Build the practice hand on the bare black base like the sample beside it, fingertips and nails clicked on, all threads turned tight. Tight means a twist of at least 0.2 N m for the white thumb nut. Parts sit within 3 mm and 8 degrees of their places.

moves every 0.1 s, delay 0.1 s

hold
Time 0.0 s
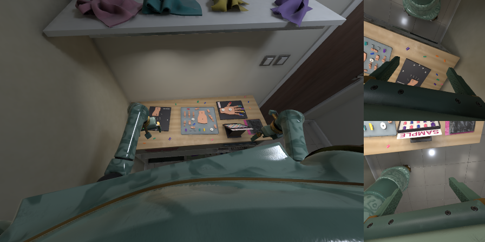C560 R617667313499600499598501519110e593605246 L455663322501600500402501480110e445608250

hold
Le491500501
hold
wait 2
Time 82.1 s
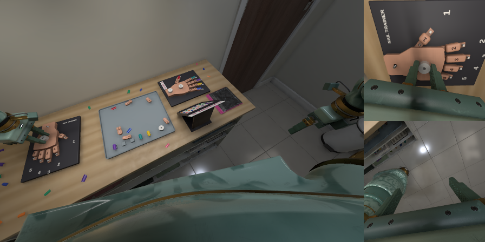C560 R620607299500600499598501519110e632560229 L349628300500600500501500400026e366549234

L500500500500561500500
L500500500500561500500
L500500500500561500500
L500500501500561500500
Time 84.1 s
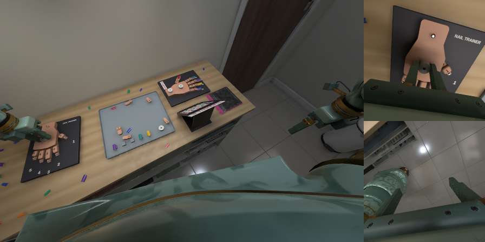C560 R620607299500600499598501519110e632560229 L349628301500600500596500528026e366552233

hold
hold
hold
L501500499500479500510
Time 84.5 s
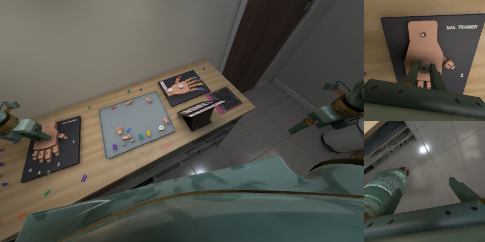C560 R620607299500600499598501519110e632560229 L349628301500600500600500510026e366553233

L501500499500458500508
L501500499500445500500
L499499500500440501500
L499499500500439501500
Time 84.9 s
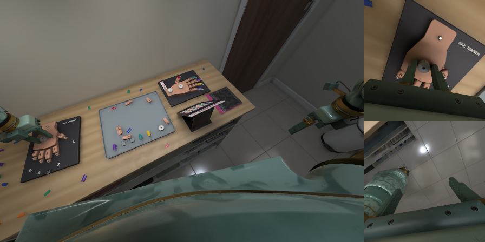C560 R620607299500600499598501519110e632560229 L349628300500600500576500565034e366553233

L500499500500439500500
L500499499501439500500
L500500499501439500500
L500500500500439500500
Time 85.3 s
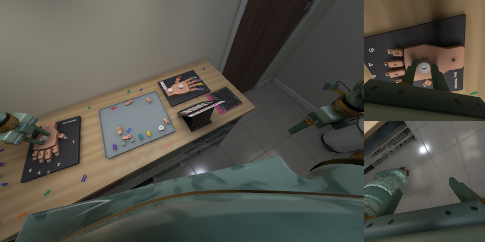C560 R620607299500600499598501519110e632560229 L349628300500600501485499599034e366552232

L500499500500439500500e499496504
L500499500500439500500
L500499500500439500500
L501500500500439500500
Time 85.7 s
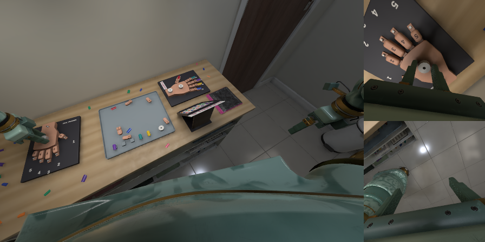C560 R620607299500600499598501519110e632560229 L349628301500600500413500550034e366551233

L501500500500439500500
L500500499500439500500
L500500499500439500500
L500499500500439500500
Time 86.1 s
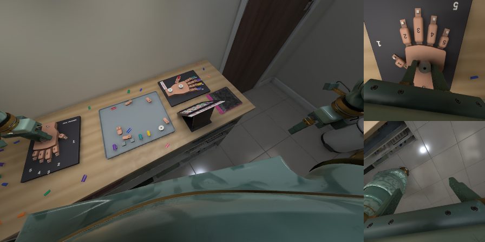C560 R620607299500600499598501519110e632560228 L349628300500600500403500474034e366551233

L500499500501439501500
L500500500501439501500e499495501
L500500500500439500500
L500499500500438500500
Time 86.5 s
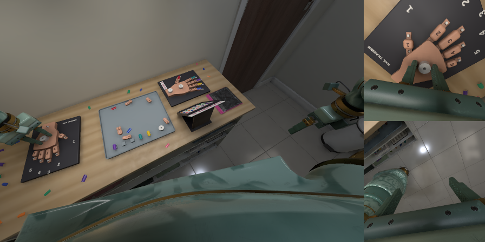C560 R620607299500600499598501519110e632560229 L349628301500600500460500408034e366550233

L500500500500439500500
L500500499501443500500
L500500499501451500500
L500499500500470500500
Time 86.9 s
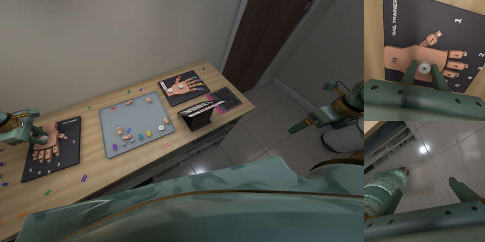C560 R620607299500600499598501519110e632560229 L349628300500600500550500413034e366549234

L500499500500489500500
hold
L500500499500500500500
hold
L500500500500504500466
